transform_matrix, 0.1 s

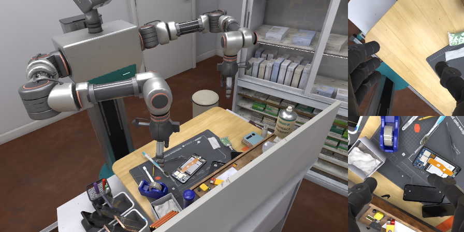R 653 -79 199, -1 0 -100, -69 73 1, 69, tips 0 -50 145, 23 102 130, 0 37 147, -23 102 130. L 514 393 189, 0 0 -100, 71 -71 0, 74, tips 0 50 145, 23 -42 147, 0 -42 147, -23 -42 147. Base. Camera 1155 -382 792, -65 46 -60, 61 79 -6
right matrix: -0.727 -0.686 -0.012 0.653 -0.686 0.728 0.004 -0.079 0.006 0.012 -1.000 0.199; gripper: 0.069; thumb: 0.000 -0.050 0.145; index: 0.023 0.102 0.130; middle: 0.000 0.037 0.147; ring: -0.023 0.102 0.130
left matrix: 0.707 0.707 0.001 0.514 0.707 -0.707 0.001 0.393 0.001 0.000 -1.000 0.189; gripper: 0.074; thumb: 0.000 0.050 0.145; index: 0.023 -0.042 0.147; middle: 0.000 -0.042 0.147; ring: -0.023 -0.042 0.147
base: 0.000 0.000 0.000

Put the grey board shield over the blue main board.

right matrix: -0.583 -0.812 -0.013 0.648 -0.812 0.583 0.002 -0.072 0.006 0.012 -1.000 0.169; gripper: 0.058; thumb: 0.000 -0.041 0.145; index: 0.023 0.103 0.129; middle: 0.000 0.034 0.147; ring: -0.023 0.103 0.129
left matrix: 0.552 0.834 0.001 0.526 0.834 -0.552 0.001 0.365 0.001 0.000 -1.000 0.183; gripper: 0.065; thumb: 0.000 0.045 0.145; index: 0.023 -0.037 0.146; middle: 0.000 -0.037 0.146; ring: -0.023 -0.037 0.146
